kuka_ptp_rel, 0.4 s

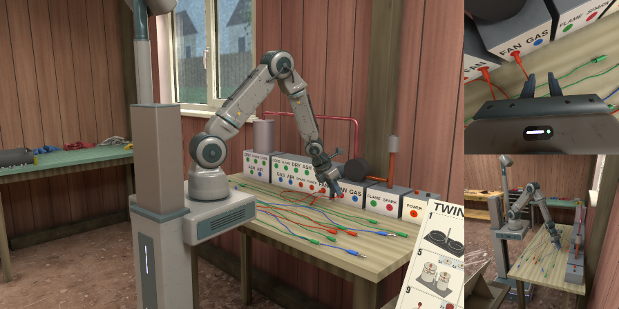R joints 29 37 5 120 33 -8 -31, 550 -232 82, 44 -23 -87, -46 -89 0, 26. Torso joints 569. Base. Camera -765 -891 522, 71 67 -19, 68 -73 -2

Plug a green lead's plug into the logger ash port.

PTP_REL {A1 -8.52, A2 -1.38, A3 -11.74, A4 2.45, A5 11.57, A6 -0.44, A7 4.64}
